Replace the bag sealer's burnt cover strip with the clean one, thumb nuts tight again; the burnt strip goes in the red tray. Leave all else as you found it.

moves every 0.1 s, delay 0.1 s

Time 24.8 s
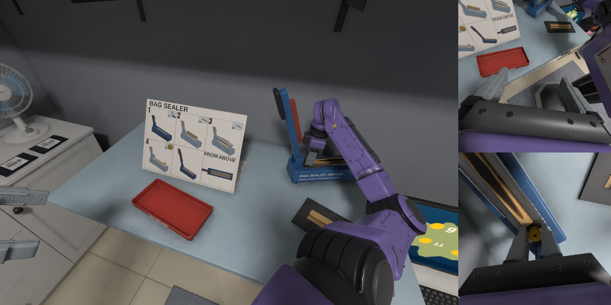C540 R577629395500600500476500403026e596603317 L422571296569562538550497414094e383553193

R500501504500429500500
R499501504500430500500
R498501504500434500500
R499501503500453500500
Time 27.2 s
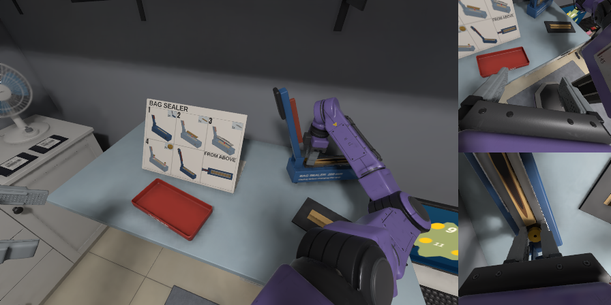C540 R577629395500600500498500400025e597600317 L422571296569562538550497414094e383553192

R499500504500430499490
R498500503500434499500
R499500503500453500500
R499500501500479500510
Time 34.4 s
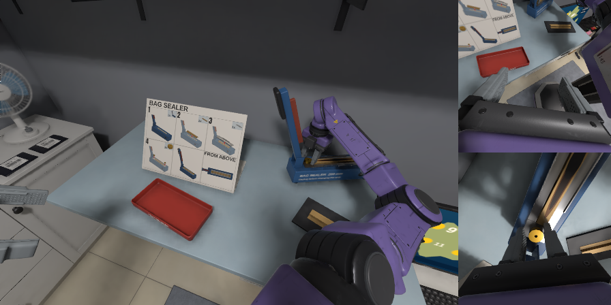C540 R577629396500600500557500418034e599595317 L422571296569562538550497414094e383553192

R501500496500570500500
R500501496500570500500
R499501497500570500500
R498501497500567500500
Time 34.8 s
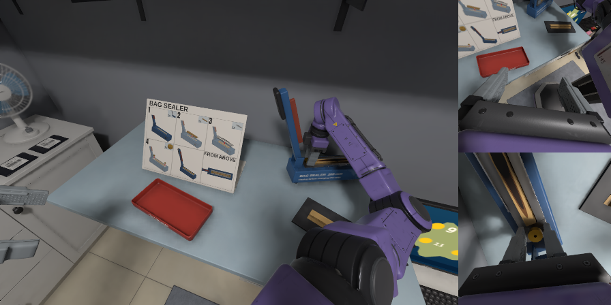C540 R577629394500600500477500403033e597600317 L422571296569562538550497414094e383553192

R498501498500547500500
R499501499500521500483
R500501501500483500500e504491500
R502502502500455500500
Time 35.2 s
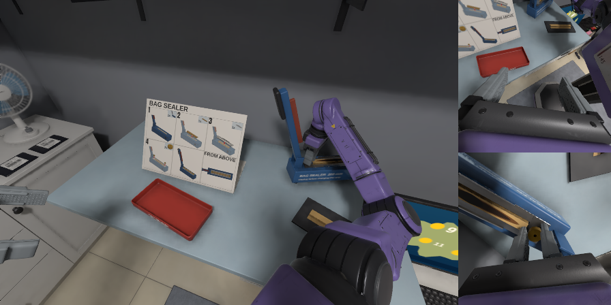C540 R576629394500600500433500426025e595604317 L422571296569562538550497414094e383553192

R502502503500437500500
R501502503500430499500
R501502504500429499500
R500502504500429499500
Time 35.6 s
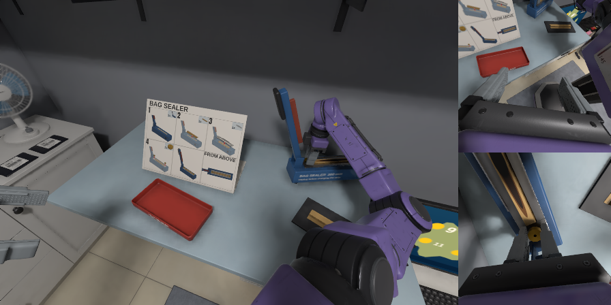C540 R577629395500600500497500400024e597600317 L422571296569562538550497414094e383553193

R499502504500429499500
R499502504500433499500
R499502503500452499500
R500502502500479499510
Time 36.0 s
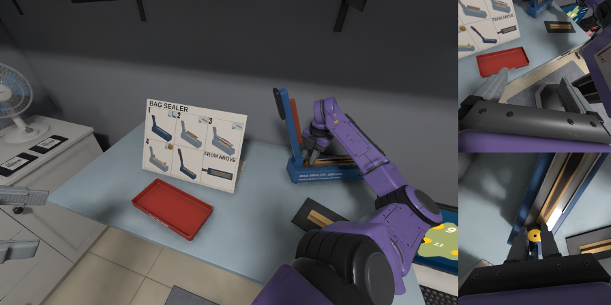C540 R576629396500600500571500430024e599595317 L422571296569562538550497414094e383553193

R501502501500516500509
R501502499500545500500e499504500
R502501497500564500500
R501500496500569500500
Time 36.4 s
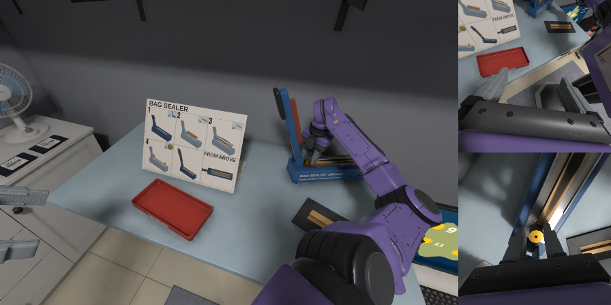C540 R577629396500600500557500418033e599595317 L422571296569562538550497414094e383553192

R501500496500570500500
R499501497500570500500
R499502496500570500500
R498501497500566500500
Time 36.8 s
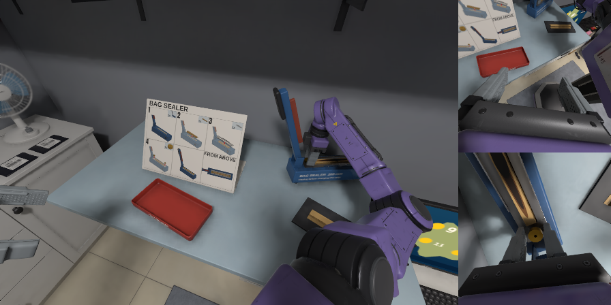C540 R577629394500600500476500403033e597600317 L422571296569562538550497414094e383553192

R499501497500547500500
R499501499500520500483
R500501501500484500500
R501501502500455500500
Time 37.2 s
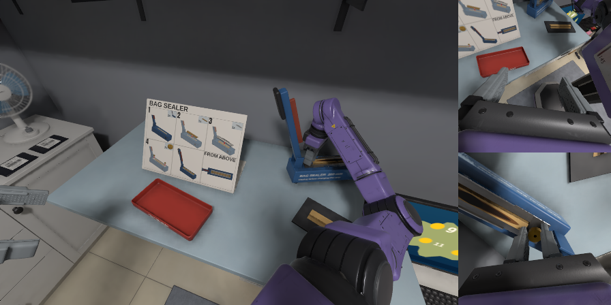C540 R577629394500600500433500426025e595604317 L422571296569562538550497414094e383553192

R501501503500437500500
R501501504500431500500e509480499
R500501504500429499500
R499501504500430499500
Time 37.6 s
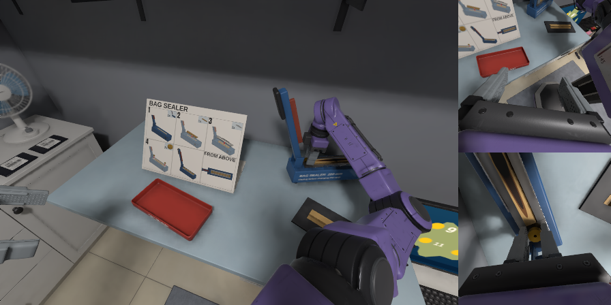C540 R577629395500600500498500400024e597600317 L422571296569562538550497414094e383553193

R499502504500430499500
R498502503500434500500
R498502503500453500500
R499502501500479500510
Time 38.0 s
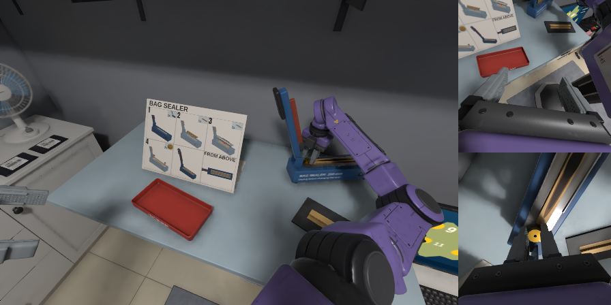C540 R576629396500600500571500430024e599595317 L422571296569562538550497414094e383553193

R500502500500516500509
R501502499500545500500
R502501497500564500500
R502500496500569500500
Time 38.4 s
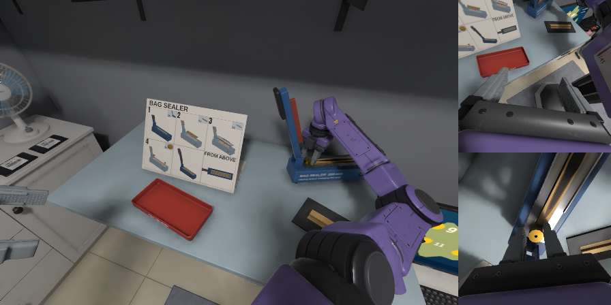C540 R577629396500600500557500418033e599595317 L422571296569562538550497414094e383553192

R501501496500570500500
R500501497500570500500
R499502497500570500500
R498501497500566500500
